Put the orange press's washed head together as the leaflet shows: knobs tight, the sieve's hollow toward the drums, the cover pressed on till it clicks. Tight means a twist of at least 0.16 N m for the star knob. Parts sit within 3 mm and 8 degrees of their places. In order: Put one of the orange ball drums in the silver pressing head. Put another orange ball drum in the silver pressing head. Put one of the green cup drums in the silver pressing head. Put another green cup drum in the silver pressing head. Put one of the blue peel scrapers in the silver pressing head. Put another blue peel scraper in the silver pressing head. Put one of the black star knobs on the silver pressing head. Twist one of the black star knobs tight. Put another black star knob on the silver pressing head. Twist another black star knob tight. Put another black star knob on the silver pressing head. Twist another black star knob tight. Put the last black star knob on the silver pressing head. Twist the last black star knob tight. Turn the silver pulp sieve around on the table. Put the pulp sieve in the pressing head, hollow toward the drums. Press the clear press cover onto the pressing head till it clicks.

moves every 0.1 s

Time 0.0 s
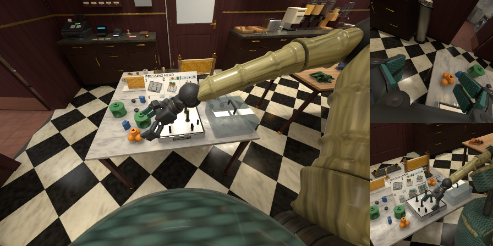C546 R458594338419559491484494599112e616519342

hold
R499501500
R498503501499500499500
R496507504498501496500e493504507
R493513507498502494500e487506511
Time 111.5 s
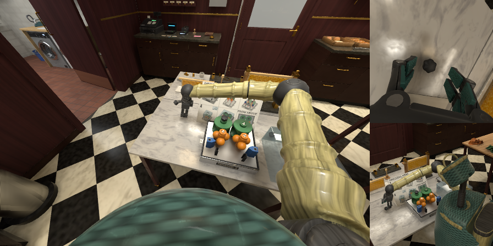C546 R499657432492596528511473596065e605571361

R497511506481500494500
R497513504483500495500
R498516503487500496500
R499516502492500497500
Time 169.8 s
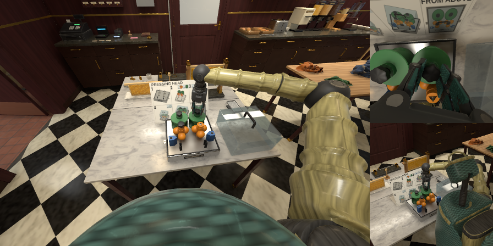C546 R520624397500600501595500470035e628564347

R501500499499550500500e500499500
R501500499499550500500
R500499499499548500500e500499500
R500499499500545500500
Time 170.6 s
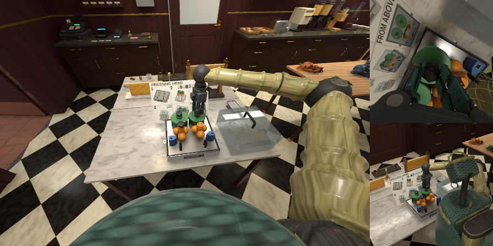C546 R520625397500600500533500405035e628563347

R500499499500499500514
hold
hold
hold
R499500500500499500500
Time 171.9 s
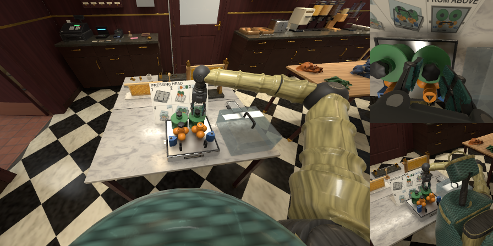C546 R520626397500600500600500497049e628566347

R499500500500450500500e500502500
R499499500500451500500
R500500500500451500500e500503500
R500499500500451500500
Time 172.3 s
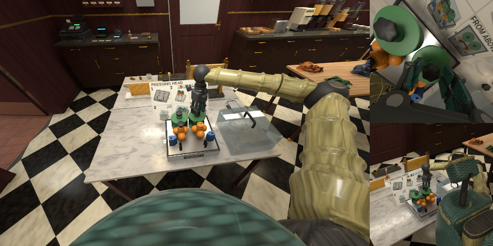C546 R520624397500600500574500567049e628566347

R500500499500450500500e500502500
R499499500500450500500
R499500500500451500500e501503500
R499500500500451500500
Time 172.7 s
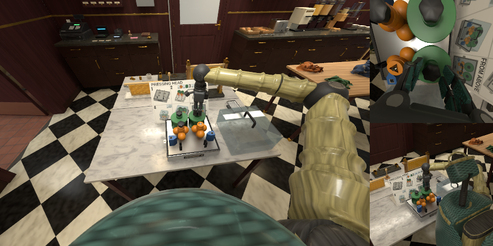C546 R520624397500600500507500600049e628567348

R500501499500450500500e500502500
R500500499500450500500
R500500500500451500500e500502500
R500499500500451500500
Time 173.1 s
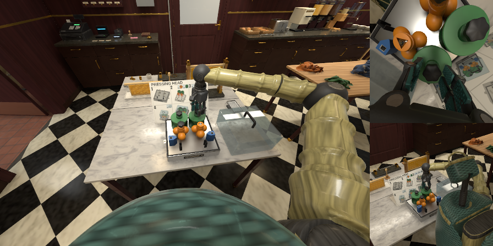C546 R520624397500600500436500577049e628567348

R499500500500450500500e501504500
R499500500500451500500
R499500500500450500500
R500500500500450500500e502502499
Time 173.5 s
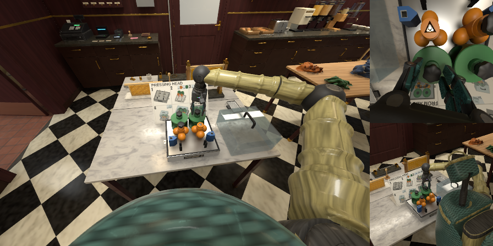C546 R520626397500600500401500511049e628568348

R500499500500451500500
R500500500500451500500
R499499500500451501500e500504500
R499499499500459500500
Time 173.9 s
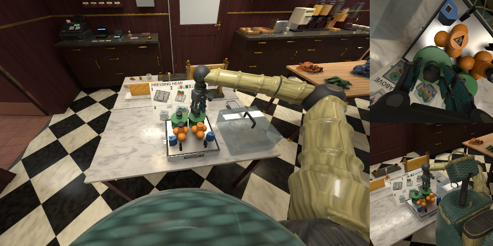C546 R520625397500600500420500440049e628569348

R500500500501476500500
R499500500500490500460
R499500499500497500460
R500500500500500500460
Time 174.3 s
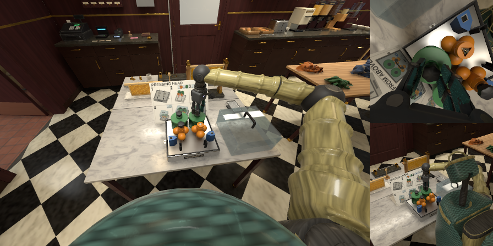C546 R520625397500600500436500423036e628569348

R500500500500501500490
R500500500500508500490
R500500500500521500490
R501500500500534500500e501499499
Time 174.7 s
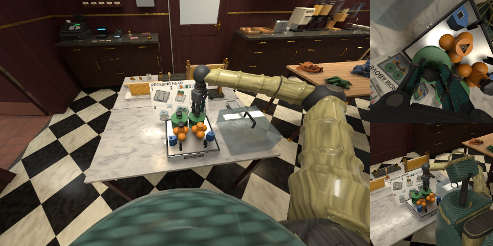C546 R520625397500600500425500434035e628569348

R501500500500544500500
R501500500500549500500e500502500
R501500500500550500500
R501500500500550500500
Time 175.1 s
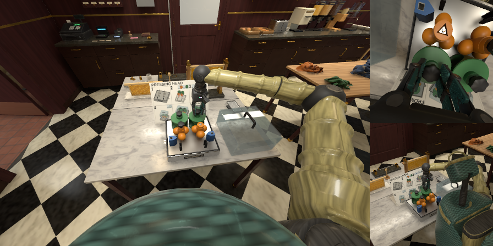C546 R520625397500600500400500498035e629569347

R501500500500550500500e499498500
R501500500499550500500
R502500500499550500500e500501500
R502500500500551499500
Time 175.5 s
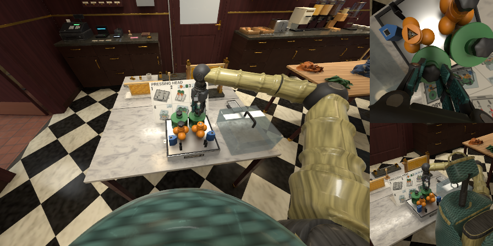C546 R520625397499600500426500568035e629567347

R502500500500551499500e500498500
R502500500500551500500
R502500500499551499500e500499500
R502500500499550499500
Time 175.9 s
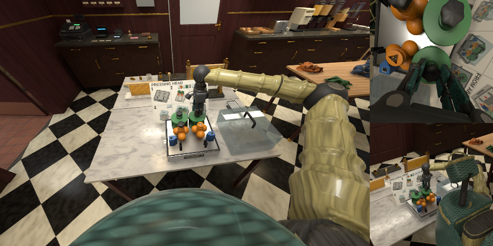C546 R520625397499600500495500600035e629567347

R502500500499550500500e500501500
R502500499499550500500
R502499499499550500500
R502499499499551500500e499498500
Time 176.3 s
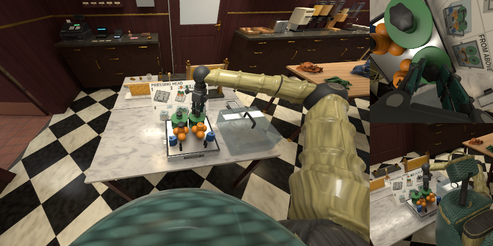C546 R520625397499600501565500576035e629566347

R502499499499551500500
R502499499499550500500e500501500
R502499499499550500500
R502499499499550500500
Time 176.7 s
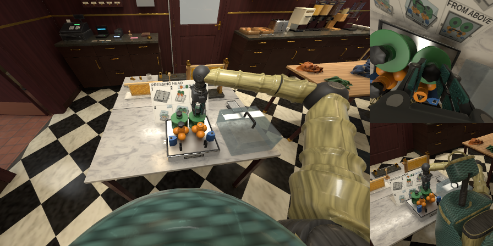C546 R520625397500600501600500509035e628566347

R502499499499551500500e502500499
R502499499499551500500
R501499499499551501500
R501499499500549500500e501498499
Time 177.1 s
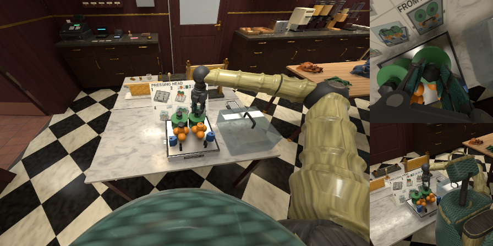C546 R520626397500600500578500437035e628565347

R501499499500547500500
R501499499500538500500
R500499499500520500500
hold
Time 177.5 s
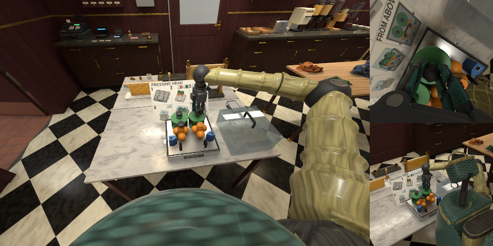C546 R520625397500600500535500406035e628564347

R500499499500501500500
hold
hold
R500499499500500500514
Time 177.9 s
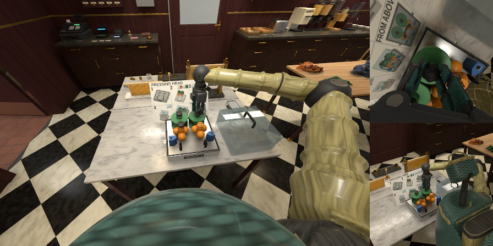C546 R520625397500600500534500406036e628563347

hold
hold
hold
R500500500500493500500
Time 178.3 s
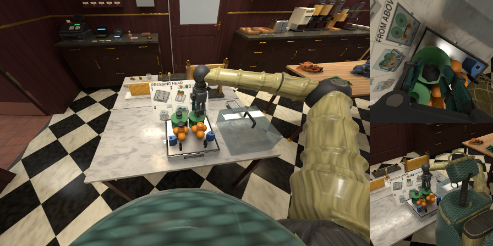C546 R520625397500600500536500407050e628563347

R500500500500475500500e501506500
R500500500500459500500
R499501499500453500500
R499500499500452500500e500501500
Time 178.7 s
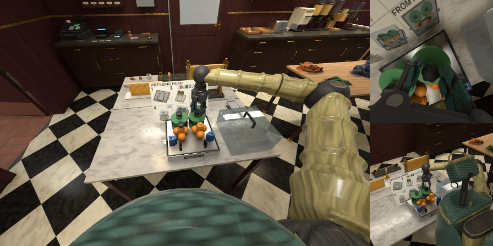C546 R520625397500600500583500444050e628565347

R499500499500451500500
R500500500500450500500e500502500
R500499500500450500500
R500500500500451500500e501505500
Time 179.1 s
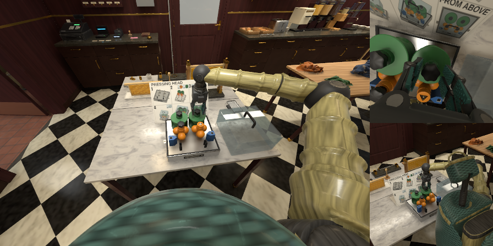C546 R520625397500600500599500517050e628565347

R499500500500451500500
R499500500500451500500
R499500500500451500500e500501500
R500499500500451500500
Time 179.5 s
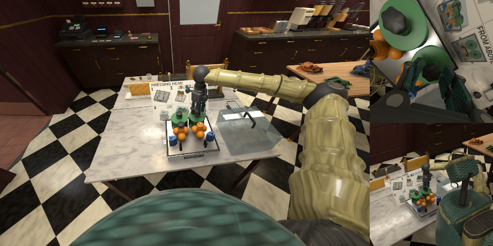C546 R520625397500600500560500580050e628566348

R500500500500450500500e502502499
R500499500500451500500
R499500499500451500500e501505500
R499500499500450500500
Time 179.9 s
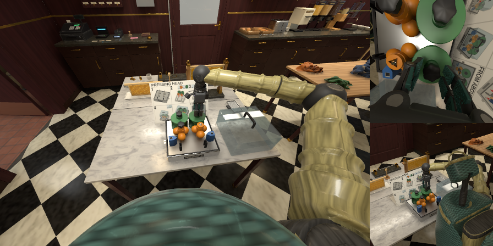C546 R520626397500600500489500599050e628568348

R500501500500450500500
R500499500500451500500e500503500
R500499500500451500500
R499500500500451500500
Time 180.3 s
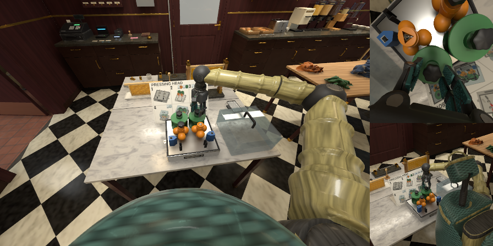C546 R520625397500600500423500564050e628568347

R499499500500451500500
R499500499500451500500e500502500
R500500500500451500500
R500500500500451500500e500503500
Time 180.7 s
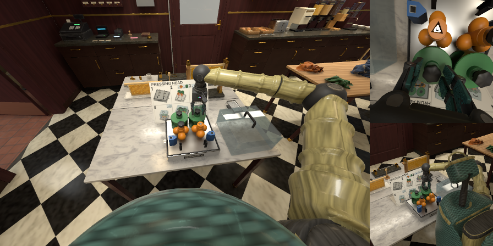C546 R520624397500600500400500494050e628567348

R500499500500450500500
R499500499500450500500
R499499500500453500500e501504500
R499500500500468500500
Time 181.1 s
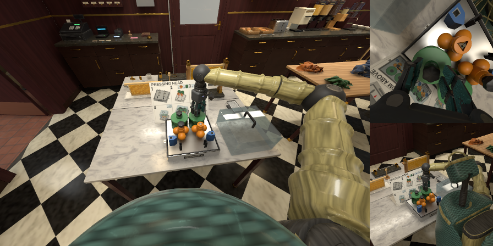C546 R520625397500600500428500430050e628569348

R500501500500484500460
R500500499500495500460
R500499500500499500460
R500499500500500500490
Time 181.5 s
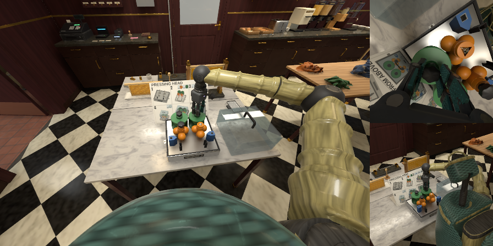C546 R520625397500600500435500424035e628569348

R500499500500503500490
R500499500500514500490
R500499500500528500500
R500499500500540500500e502500499
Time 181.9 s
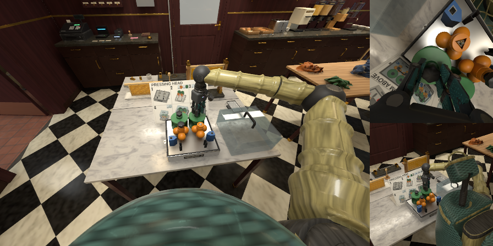C546 R520625397500600500415500447035e628569348

R501499500500547500500
R501499501500549500500
R501499501500550500500e499498500
R501499501500551500500
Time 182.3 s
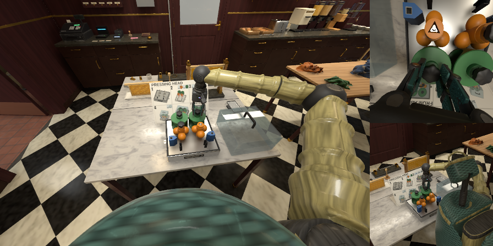C546 R520625397500600500402500519035e629567348

R502499501500551500500e501499499
R502499501500551500500
R502499501500550500500e500501500
R502499500500551499500
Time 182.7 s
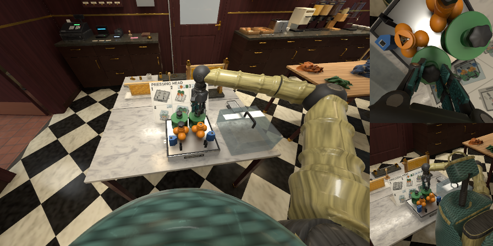C546 R520625397499600500443500582035e629568347

R503499500500551499500
R503499500500550500500e501499499
R503499500499550500500
R503499500499551499500e500498500
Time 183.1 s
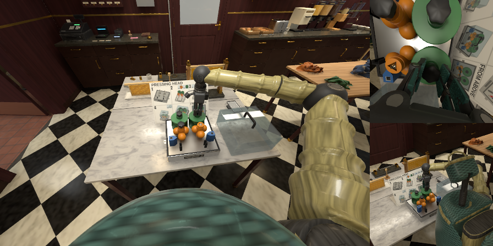C546 R519626397499600500515500599035e629567347

R503499499499551499500
R503499499499551499500e500500500
R503499499499551499500
R503499499499550500500
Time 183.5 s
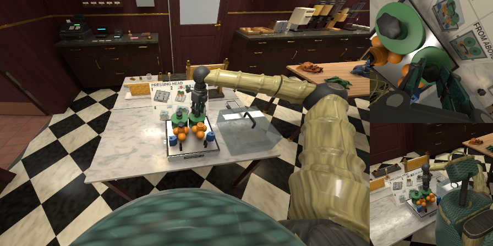C546 R520626397500600501580500560035e629567347

R502499498499550500500e501497499
R502498498499551500500
R501498498499550500500e500500500
R501498498499551500500
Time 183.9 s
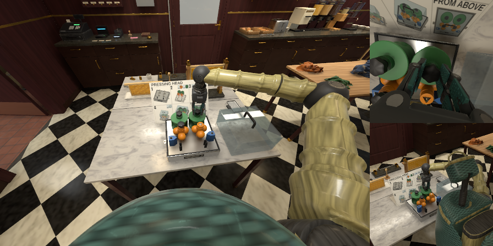C546 R520625397500600501599500488035e628566347

R501498498499551500500
R501498498499550501500e501499499
R501498498499550501500
R500498498499548501500e501498499
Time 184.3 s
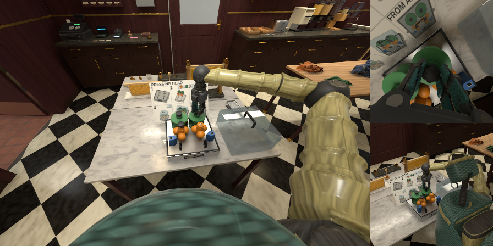C546 R520625397500600500563500423035e628564347

R500498498500545500500
R500498499500530500500e500500500
hold
R500498499500502500500
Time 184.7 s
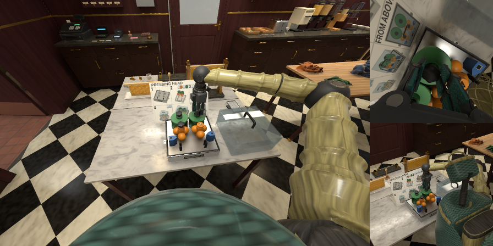C546 R520626397500600500533500405035e628565347

hold
R500498499500500500514
hold
hold
hold
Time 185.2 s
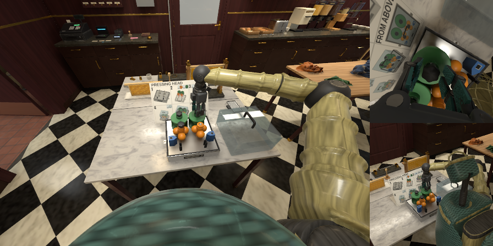C546 R520625397500600500533500405049e628564347

R499501500500499500500
R499501500500484500500
R499500499500466500500
R500500499500455500500e500502500
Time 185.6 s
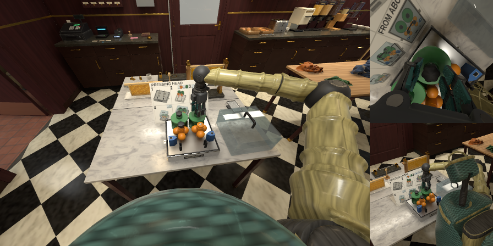C546 R520625397500600500555500417049e628564347

R500500500500451500500
R500500500500450500500e500503500
R499500500500450500500
R499500500500450500500e499504501
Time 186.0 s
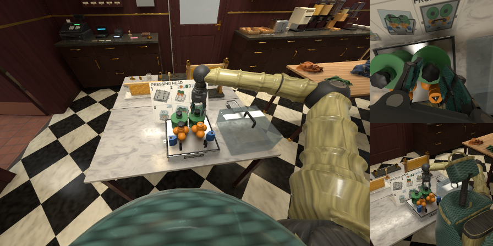C546 R520625397500600500597500478049e628565347

R499499500500450500500
R500500499500450500500
R500499500500450500500e502502499
R500499500500450500500
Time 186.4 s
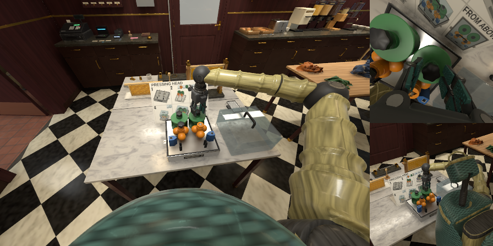C546 R520625397500600500585500552049e628566348

R499500500500451500500e501505500
R499499500500450500500
R500500500500450500500
R500500500500450500500e502502499
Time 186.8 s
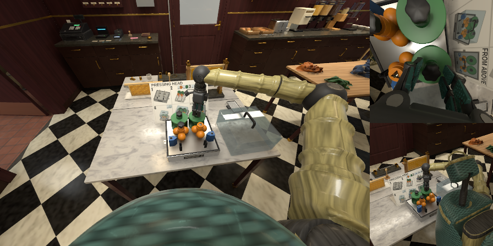C546 R520626397500600500526500597049e628567348

R500500499500450500500
R500500499500450500500
R499500500500450500500e500501500
R499500500500451500500
